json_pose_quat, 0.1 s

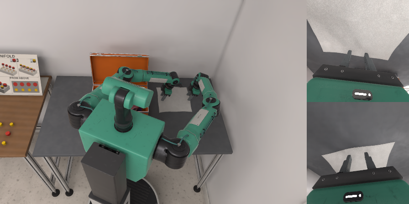R 776 -182 34, -11 25 -96, -90 -43 -1, 42. L 686 2 32, -12 25 -96, -90 -43 1, 40. Base. Camera -424 -269 1329, 61 19 -77, 38 -92 8
{"right": {"position": [0.776, -0.182, 0.034], "rotation": [0.076, -0.837, 0.530, 0.114], "gripper": 0.042}, "left": {"position": [0.686, 0.002, 0.032], "rotation": [0.071, -0.837, 0.530, 0.119], "gripper": 0.040}, "base": [0.000, 0.000, 0.000]}

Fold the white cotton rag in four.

{"right": {"position": [0.777, -0.181, 0.019], "rotation": [0.076, -0.837, 0.530, 0.115]}, "left": {"position": [0.686, 0.004, 0.017], "rotation": [0.071, -0.837, 0.530, 0.118]}, "base": [0.000, 0.000, 0.001]}
